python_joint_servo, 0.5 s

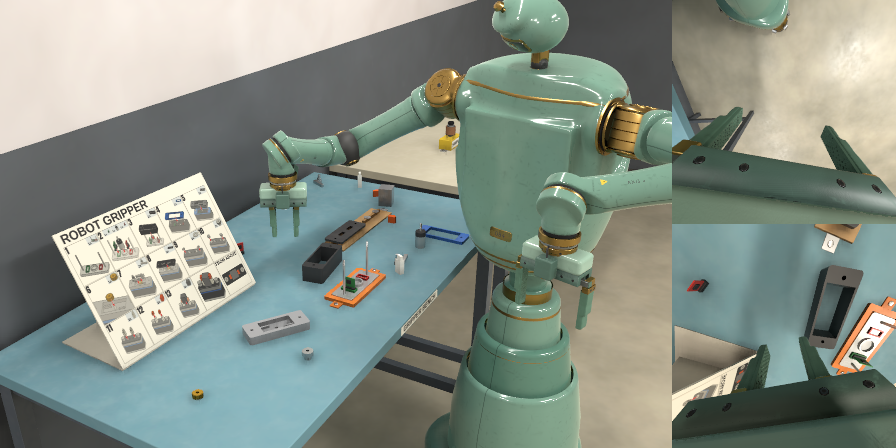R joints 39 49 -22 93 109 -138 23, 467 -409 116, 1 1 -100, -73 68 0, 42. L joints 109 58 -110 108 122 -95 77, 448 301 187, 1 0 -100, 0 100 0, 110. Torso joints 381. Base. Camera 1464 826 845, -63 -66 -41, -72 69 -2
right.servo_j([0.682, 0.859, -0.385, 1.624, 1.901, -2.403, 0.401])
right.gripper.move(0.042)
left.servo_j([1.896, 1.021, -1.927, 1.889, 2.134, -1.654, 1.338])
left.gripper.move(0.110)
torso.move(0.381)
base.move(0.000, 0.000, 0.000)

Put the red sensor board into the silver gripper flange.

right.servo_j([0.728, 0.789, -0.173, 1.195, 1.582, -2.295, -0.473])
right.gripper.move(0.045)
left.servo_j([1.896, 1.020, -1.927, 1.888, 2.135, -1.655, 1.338])
